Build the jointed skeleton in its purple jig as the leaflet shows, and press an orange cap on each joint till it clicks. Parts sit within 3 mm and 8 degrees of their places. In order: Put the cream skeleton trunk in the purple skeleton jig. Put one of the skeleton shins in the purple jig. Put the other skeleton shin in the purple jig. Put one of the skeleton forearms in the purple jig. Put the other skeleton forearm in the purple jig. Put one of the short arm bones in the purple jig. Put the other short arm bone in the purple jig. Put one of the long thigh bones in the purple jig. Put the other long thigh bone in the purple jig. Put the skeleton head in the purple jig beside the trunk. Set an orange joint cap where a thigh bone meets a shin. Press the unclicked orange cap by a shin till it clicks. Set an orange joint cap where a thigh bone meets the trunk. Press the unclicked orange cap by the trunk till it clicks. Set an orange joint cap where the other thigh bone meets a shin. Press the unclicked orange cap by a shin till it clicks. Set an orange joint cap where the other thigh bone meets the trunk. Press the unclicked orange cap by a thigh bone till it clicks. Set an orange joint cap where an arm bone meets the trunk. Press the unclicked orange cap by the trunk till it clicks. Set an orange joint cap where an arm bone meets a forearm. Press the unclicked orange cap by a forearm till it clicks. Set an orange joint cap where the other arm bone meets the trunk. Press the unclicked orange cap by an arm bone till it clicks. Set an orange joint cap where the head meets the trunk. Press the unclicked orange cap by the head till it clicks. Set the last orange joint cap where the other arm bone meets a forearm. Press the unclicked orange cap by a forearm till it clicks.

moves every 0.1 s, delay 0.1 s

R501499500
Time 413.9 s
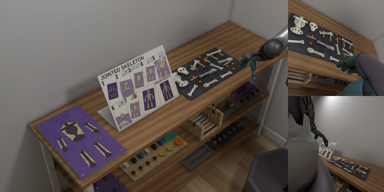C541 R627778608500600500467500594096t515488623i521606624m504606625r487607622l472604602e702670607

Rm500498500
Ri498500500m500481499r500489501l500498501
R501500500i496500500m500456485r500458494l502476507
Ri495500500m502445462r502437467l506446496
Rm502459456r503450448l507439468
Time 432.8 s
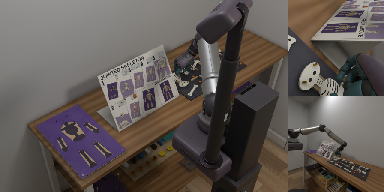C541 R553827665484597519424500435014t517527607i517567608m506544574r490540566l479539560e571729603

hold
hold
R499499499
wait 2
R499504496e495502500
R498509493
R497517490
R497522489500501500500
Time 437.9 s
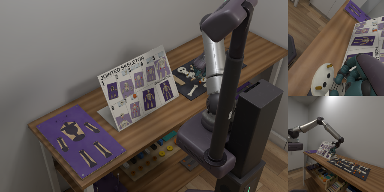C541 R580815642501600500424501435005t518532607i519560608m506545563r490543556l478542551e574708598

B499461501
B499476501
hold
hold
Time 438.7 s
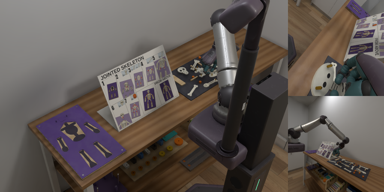C541 R590815651500600500424500435005t518532607i519559608m506545563r490543556l478542551e586708608

hold
hold
R498499492
R496499484
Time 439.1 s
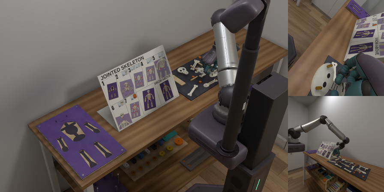C541 R591815651500600500424500435005t518532607i519559608m506545563r490543556l478542551e586708608

R490499473
R484498465
R474498455501500501500
R465498449e482471475
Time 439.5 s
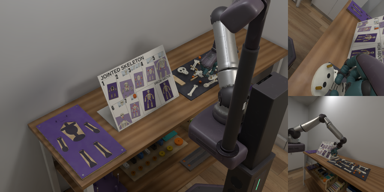C541 R587815643500600500424500435005t518532607i519559608m506545563r490543556l478542551e585704605

R457499445502500501500e480471472
R453499444502500501500e479472471
R450499445502500502500e482474470
R449499446e483477471
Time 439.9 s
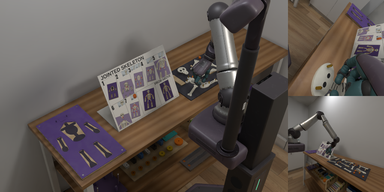C541 R574815626499600502424501435005t518532607i519559608m506545563r490543556l478542551e579694597

R447499447501499502500e484480472
R446499448502499502500e484482473
R445499448e485484473
R445499449502500502500e485486475
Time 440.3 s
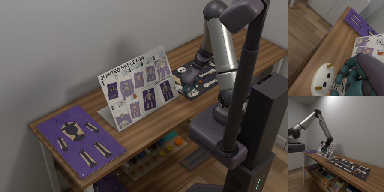C541 R556815609497600504424501435005t518532607i519559608m506545563r490543556l478542551e574687587

R445499450e485488476
R445499450502500502500e485490478
R445500450502500502500e485492479
R446499450502500502500e485494480
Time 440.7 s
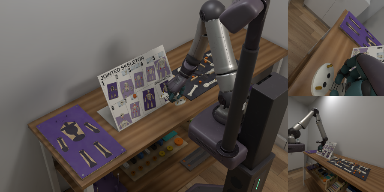C541 R538815593496600506424501435005t518532607i519559608m506545563r490543556l478542551e569683579

R446499450502500502500e485496482
R446499450e484497483
R445499450502500503500e482499485
R445499450e480501486
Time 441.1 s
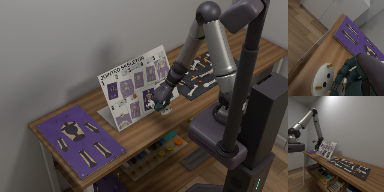C541 R520815578494599508425501434005t518532607i519559608m506545563r490543556l478542551e564681573

R445499450502500503500e479503487
R445500450e477505487
R445500450502499502500
R445499451502499502500
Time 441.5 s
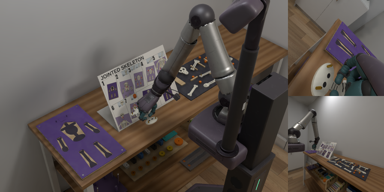C541 R502815562492599510425501434005t518532607i519559608m506545563r490543556l478542551e557682568

R444499453
R442499455501500503500
R439499459502500503500
R437499462
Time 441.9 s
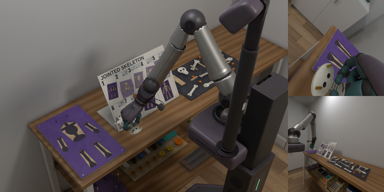C541 R483815547490599512425501434005t518532607i519559608m506545563r490543556l478542551e548685564

R434498469502500502500
R432498476502500502500e463518466
R430498487502500503500e463520461
R430498498502499503500
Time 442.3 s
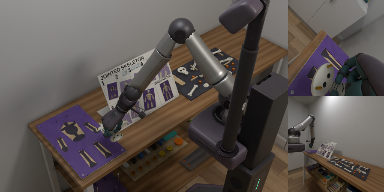C541 R461816537489598514425501434005t518532607i519559608m506545563r490543556l478542551e537691557

R432499513
R435499526502500502500
R439499537502500502500
R443501542502500502500e471539496
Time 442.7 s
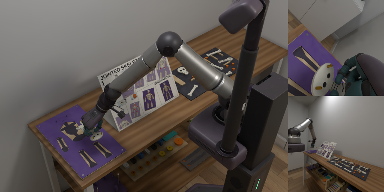C541 R439815541487598515425500434005t518532607i519559608m506545563r490543556l478542551e525699547

R447508543502500502500
R452518540502500502500
R463528532
R475535522
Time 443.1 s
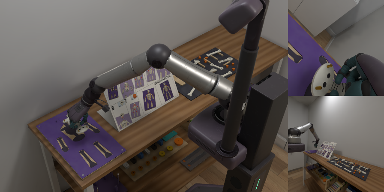C541 R421819555485597517425500433005t518532607i519559608m506545563r490543556l478542551e516713546

R487533512
R494527505
R499517502
R501508501501500501500
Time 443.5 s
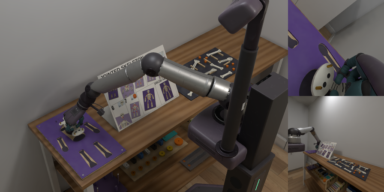C541 R416829559485597518425500433005t518532607i519559608m506545563r490543556l478542551e511726550

hold
R501499500
hold
hold
R501501500
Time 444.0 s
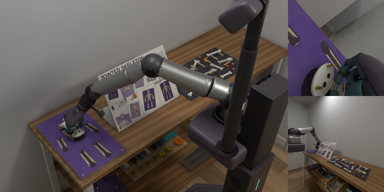C541 R416831559484597518425500433005t518532607i519559608m506545563r490543556l478542551e510727551

R501505500
R501509501501500499500
R501513501
R502514500502500498500
